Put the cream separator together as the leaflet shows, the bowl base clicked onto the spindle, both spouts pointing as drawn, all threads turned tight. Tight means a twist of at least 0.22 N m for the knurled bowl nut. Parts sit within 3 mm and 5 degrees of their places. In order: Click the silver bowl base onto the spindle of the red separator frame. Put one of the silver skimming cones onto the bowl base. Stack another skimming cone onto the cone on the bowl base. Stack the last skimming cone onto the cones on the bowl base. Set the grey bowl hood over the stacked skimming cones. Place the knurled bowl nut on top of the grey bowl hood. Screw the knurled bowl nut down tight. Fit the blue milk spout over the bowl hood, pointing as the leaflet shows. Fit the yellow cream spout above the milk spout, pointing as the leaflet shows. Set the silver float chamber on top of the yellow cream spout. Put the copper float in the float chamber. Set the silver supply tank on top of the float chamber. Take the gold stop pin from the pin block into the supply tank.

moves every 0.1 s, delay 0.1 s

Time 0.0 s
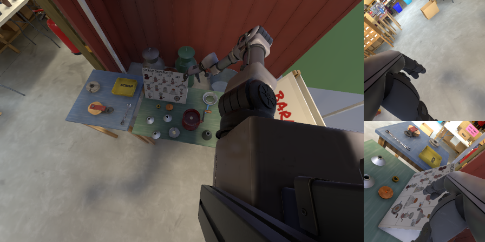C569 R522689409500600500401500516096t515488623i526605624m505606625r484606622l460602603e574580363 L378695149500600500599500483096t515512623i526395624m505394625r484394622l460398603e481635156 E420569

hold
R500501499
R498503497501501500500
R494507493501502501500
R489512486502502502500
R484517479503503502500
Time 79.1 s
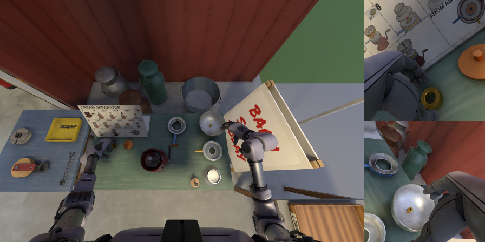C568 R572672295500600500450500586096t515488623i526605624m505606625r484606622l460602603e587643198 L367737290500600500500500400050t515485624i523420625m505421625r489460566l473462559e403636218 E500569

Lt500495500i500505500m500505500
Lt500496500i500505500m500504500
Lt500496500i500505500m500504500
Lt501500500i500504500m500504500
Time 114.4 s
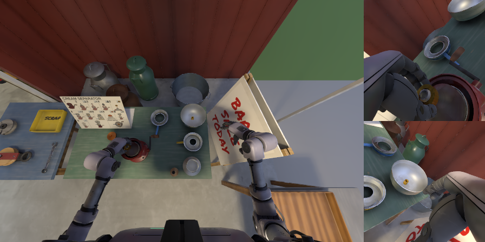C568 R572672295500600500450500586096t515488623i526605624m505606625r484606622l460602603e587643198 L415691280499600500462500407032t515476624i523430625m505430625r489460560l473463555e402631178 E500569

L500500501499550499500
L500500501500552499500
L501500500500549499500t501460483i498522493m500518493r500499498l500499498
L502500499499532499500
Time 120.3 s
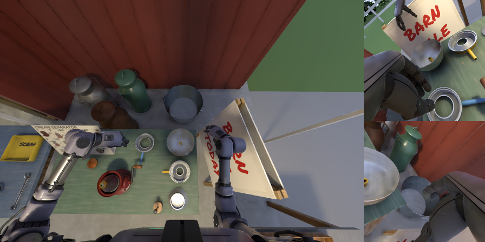C568 R550689296500600500450500586096t515488623i526605624m505606625r484606622l460602603e548648198 L415674280500600500402500482013t515467625i522439625m505439625r489460566l473462560e380617200 E500569

hold
hold
hold
hold
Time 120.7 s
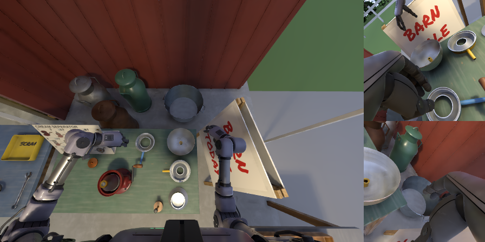C568 R550689295500600500450500586096t515488623i526605624m505606625r484606622l460602603e548648198 L415674280500600500402500482013t515467625i522439625m505439625r489460566l473462560e380616200 E500569

L505503506500495502500
L511507512499490503500
L517517517499488504500
L518527518499488504500
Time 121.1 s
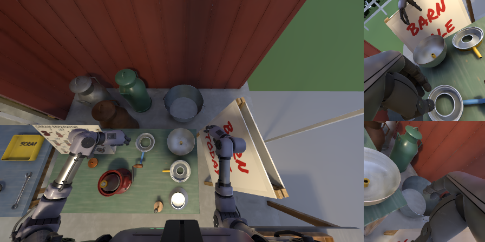C568 R550689295500600500450500586096t515488623i526605624m505606625r484606622l460602603e548648198 L418676283497600499404497474013t515467625i522439625m505439625r489460566l473462560e384622200 E500569

L520536520499488504500
L521540521498488504500
L522541522498488505500
L521541522499488505500
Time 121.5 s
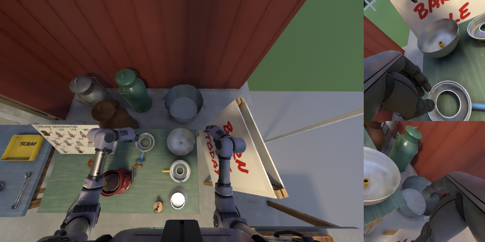C568 R550689295500600500450500586096t515488623i526605624m505606625r484606622l460602603e548648198 L426691291493600495410492458013t515467625i522439625m505439625r489460566l473462560e408639205 E500569

L522543522499488504500
L521544523498488504500
L521544523498488505500
L521543523498488505500
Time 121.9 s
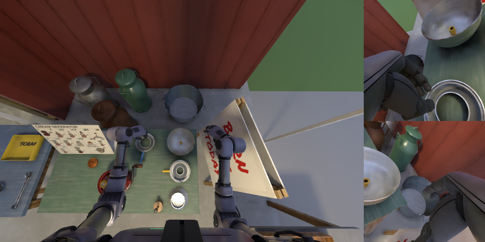C568 R550689295500600500450500586096t515488623i526605624m505606625r484606622l460602603e548648198 L434708300489599490419485443013t515467625i522439625m505439625r489460566l473462560e429646214 E500569

L521543522498488504500
L520540522499488504500
L512525514500493503500
L505510505
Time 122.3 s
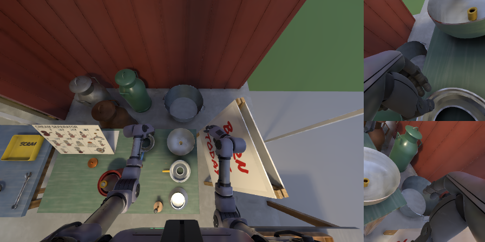C568 R550689295500600500450500586096t515488623i526605624m505606625r484606622l460602603e548648198 L442725309486598485430479432013t515467625i522439625m505439625r489460566l473462560e443646226 E500569

hold
hold
L499511500501499500500
L498522500
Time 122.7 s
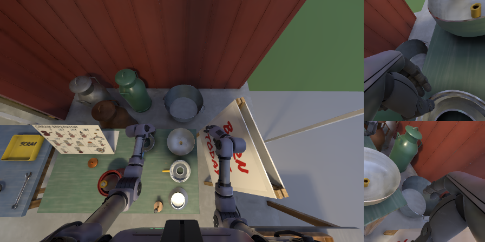C568 R550689295500600500450500586096t515488623i526605624m505606625r484606622l460602603e548648198 L443726309485598485431479431013t515467625i522439625m505439625r489460566l473462560e445646228 E500569

L498526499
L499522500
L500514500
hold
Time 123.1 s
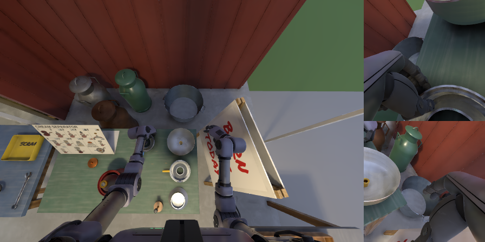C568 R550689295500600500450500586096t515488623i526605624m505606625r484606622l460602603e548648198 L442736309486598485431479430013t515467625i522439625m505439625r489460566l473462560e444644232 E500569

hold
Lt500498500i500501500m500502500
Lt500494500i500504500m500505500
Lm500505500
Lt500494500i500504500m500505500
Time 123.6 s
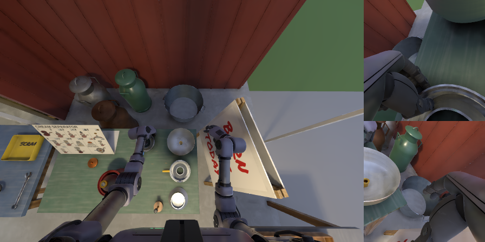C568 R550689295500600500450500586096t515488623i526605624m505606625r484606622l460602603e548648198 L442736309486598486431480430008t515465625i522441625m505442626r489460566l473462560e444644233 E500569

Lt500501500i500504500m500505500
Li500504501m500505500
Li500505500m500501499
Lt501497499i500501499m500502499
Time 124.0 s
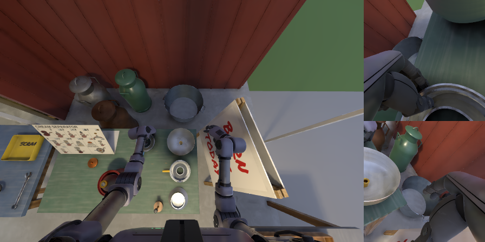C568 R550689295500600500450500586096t515488623i526605624m505606625r484606622l460602603e548648198 L442736309486598486431480430003t514464625i521445626m505447626r489460566l473462560e444644233 E500569

Lt502481494i499507497m500508496r500500498l500500499
Lt504467485i499513493m500515492r500500497l500500497
Lt506460477i498519490m500519488
Lt506461478r500500497
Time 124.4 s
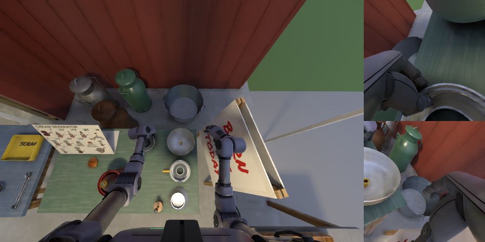C568 R550689295500600500450500586096t515488623i526605624m505606625r484606622l460602603e548648198 L442736309486598486431480430000t514461624i521447625m505448625r489460564l473462558e444644233 E500569

Li498519490m500519487r500500497l500500498
L501499503l500500498
L504498508r500500497l500500498
L507496512m500519488l500500498
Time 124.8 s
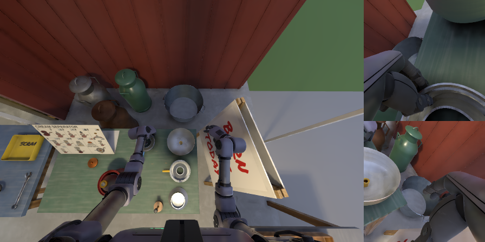C568 R550689295500600500450500586096t515488623i526605624m505606625r484606622l460602603e548648198 L442736310486598486431480430000t514461624i521448624m505448625r489460561l473462555e444644233 E500569

L508493512
L505487509r500499498l500499498
L502479504
L499469500500504501500
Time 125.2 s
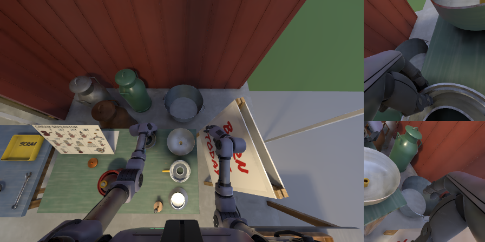C568 R550689295500600500450500586096t515488623i526605624m505606625r484606622l460602603e548648198 L445732314486598486431480430000t514461624i521448624m505448625r488459558l473462553e446643237 E500569

L497458498499510501500r500499498l500499498
L493452496499515501500
L488451495499517500500
L482454491499517500500
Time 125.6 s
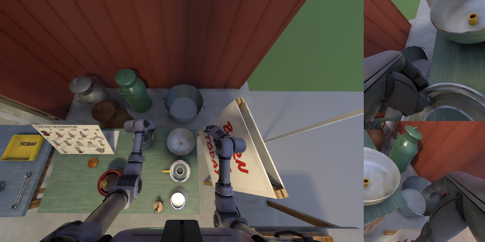C568 R550689295500600500450500586096t515488623i526605624m505606625r484606622l460602603e548648198 L443715313483598489422479441000t514461624i521448624m505448625r488458556l472460551e445645231 E500569

L478455487499517500500
L477459481499517500500
L480461475499518500500
L484465469498518500500
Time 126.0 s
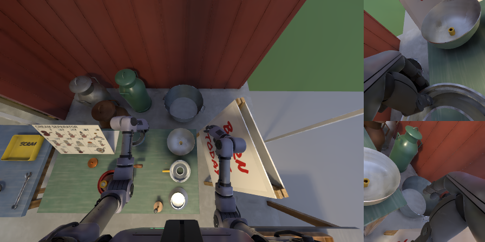C568 R550689295500600500450500586096t515488623i526605624m505606625r484606622l460602603e549648198 L435697307481598493410480462000t514461624i521448624m505448625r488458556l472460551e436645226 E500569

L488467465498517500500
L490468462499517500500
L491470459499517501500
L492470457499517501500
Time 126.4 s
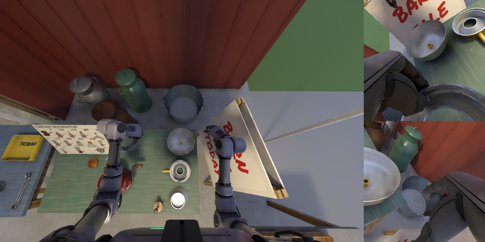C568 R550689295500600500450500586096t515488623i526605624m505606625r484606622l460602603e549648198 L431684293479598498403479484000t514461624i521448624m505448625r488458556l472460551e425645216 E500569

L494470456499517500500
L495476464498514500500
L497488481498508500500t507462478i499518491m500520487r500499500l500499500
hold
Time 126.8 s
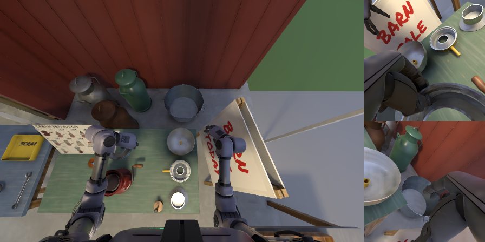C568 R550689295500600500450500586096t515488623i526605624m505606625r484606622l460602603e549648198 L428673277478598502403478505000t514461624i521448624m505448625r488458556l472460551e412641204 E500569

hold
hold
hold
B499501500
B491503500
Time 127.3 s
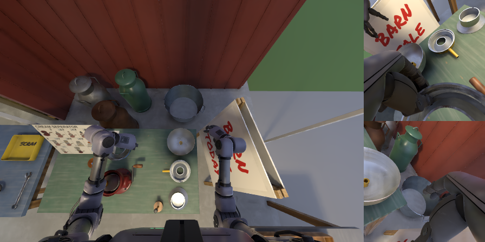C568 R550689295500600500450500586096t515488623i526605624m505606625r484606622l460602603e548648198 L428673277479598501402479506000t514461624i521448624m505448625r488457556l472460551e410641204 E500569

B478507500
B463513499
B452517499
B446519499
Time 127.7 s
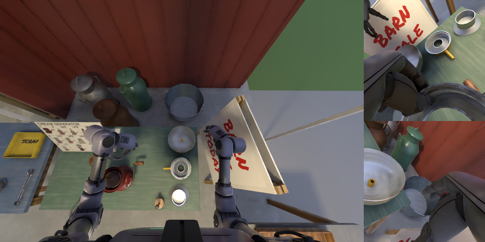C568 R550689296500600500450500586096t515488623i526605624m505606625r484606622l460602603e548648198 L429673277479598501402479506000t514461624i521448624m505448625r488457556l472460551e410641204 E500569

B446519499
B453517499
B463514500
B478508500
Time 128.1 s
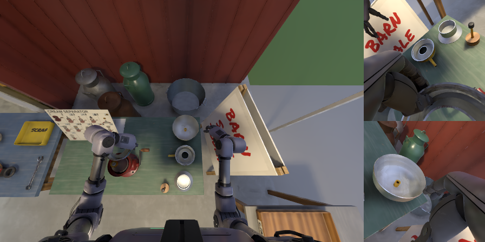C569 R550689295500600500450500586096t515488623i526605624m505606625r484606622l460602603e548648198 L428673277479598501402479506000t515461624i521448624m505448625r488457556l472460551e410640204 E500569

hold
hold
hold
hold
